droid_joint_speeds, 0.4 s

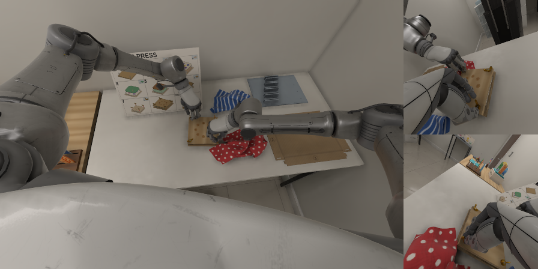R joints 58 37 -92 109 65 -35 -13, 467 14 53, 0 -1 -100, -13 99 -1, 0, tips 18 45 134, 25 53 134, 10 58 136, -11 47 60. L joints 69 43 -107 67 -38 57 63, 564 157 73, 0 1 -100, 57 82 1, 19, tips 16 -33 134, 25 -69 135, 7 -68 135, -11 -43 71. Torso joints 856. Base. Camera 120 13 735, 46 9 -88, 19 -98 0

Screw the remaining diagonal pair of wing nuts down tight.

[0.00, 0.00, 0.00, -0.01, 0.01, 0.00, -0.01, 1.00, 0.000, 0.000, 0.000, 0.000, 0.000, 0.000, 0.000, 0.000, 0.000, 0.000, 0.000, 0.000, 0.02, 0.40, -0.28, 0.87, 0.11, -1.81, 1.60, 0.81, 0.000, 0.000, 0.000, 0.000, 0.000, 0.000, 0.000, 0.000, 0.000, 0.000, 0.000, 0.000, 0.000, 0.000, 0.000, 0.000]
